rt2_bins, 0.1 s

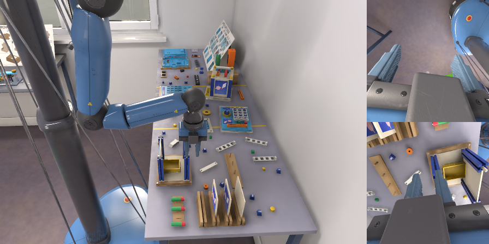R 296 -294 184, 0 1 -100, -92 40 1, 26. L 80 510 219, 0 0 -100, 0 -100 0, 94. Base. Camera -22 -918 846, 33 73 -60, 91 -41 0

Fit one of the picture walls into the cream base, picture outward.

0 132 107 121 128 129 129 183 128 128 128 128 128 128 0 128 128 128
